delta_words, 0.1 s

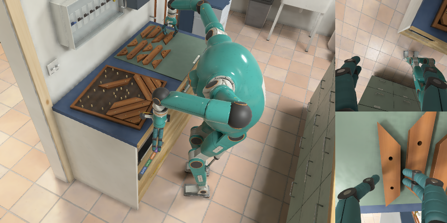R 89 1162 1973, -1 100 1, -90 -2 43, 49, tips 0 -34 145, 12 33 146, -12 33 147. L 22 985 814, 0 100 1, 10 -1 99, 126, tips 0 75 145, 12 -74 147, -12 -74 147. Base. Camera 1209, 4 71 70, 100 -6 0

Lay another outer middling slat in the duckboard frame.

R right 3 down 1 near 1 tipaway 0 open 1t500500500m500500500 L right 0
